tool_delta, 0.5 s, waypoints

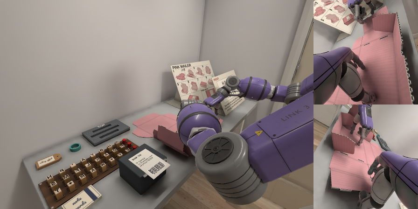R 288 417 806, -17 98 0, -90 -16 -41, 28, tips 17 17 107, 16 77 108, 6 43 75, -10 40 66. L 133 432 620, -13 99 3, -21 0 -98, 42, tips 12 -9 124, 14 -89 125, 6 -44 73, -10 -41 64. Base. Camera 449, 0 39 92, 100 -1 0

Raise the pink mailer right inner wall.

R508523486500501500496t502503498i500500500m500500499r500500500 L502506515499501500509t503508500i500497500m500500500r500500499 B500500500
